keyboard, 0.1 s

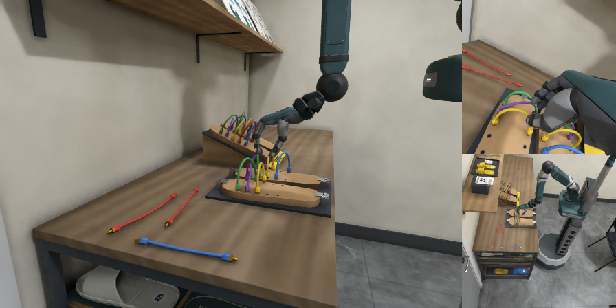R 97 178 735, -27 95 -13, -84 -16 52, 20, tips 15 29 125, 24 64 126, 7 65 125. Base. Camera 307, 0 25 97, 100 -1 0

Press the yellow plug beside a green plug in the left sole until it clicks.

> d3 w6 k2 e3 j1 x1
